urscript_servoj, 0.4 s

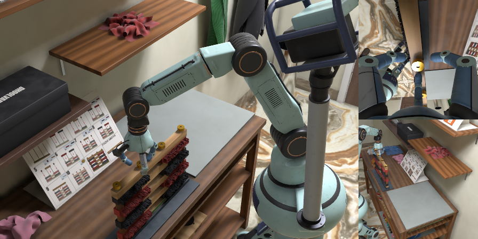R joints -19 17 92 -3 63 84, 467 160 286, 1 0 -100, 43 -90 0, 55, tips 0 -36 137, 31 18 138, -30 18 137. Torso joints 285. Base. Camera 191 1180 1289, 11 -78 -61, -99 -14 -1
servoj([-0.3348, 0.3000, 1.6117, -0.0455, 1.1041, 1.4748])
rq_move(156)
set_thumb([0.000, -0.036, 0.137])
set_index([0.031, 0.018, 0.138])
set_middle([-0.030, 0.018, 0.137])
set_torso([0.285])
set_base([0.000, 0.000, 0.0000])

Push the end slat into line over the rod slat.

servoj([-0.3356, 0.2815, 1.5832, -0.0448, 1.1507, 1.4820])
rq_move(147)
set_thumb([0.000, -0.036, 0.138])
set_middle([-0.034, 0.020, 0.139])
set_base([0.000, 0.000, -0.0003])
